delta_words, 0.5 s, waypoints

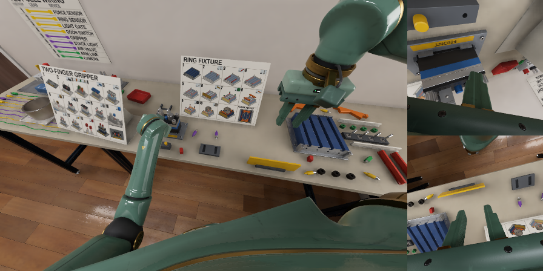R 220 258 244, 0 100 0, -98 0 19, 31. L -210 458 416, -27 66 70, -85 -51 15, 0. Base. Camera 553, 0 80 61, 100 0 0

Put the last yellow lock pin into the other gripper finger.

R right 0 L right 1 away 7
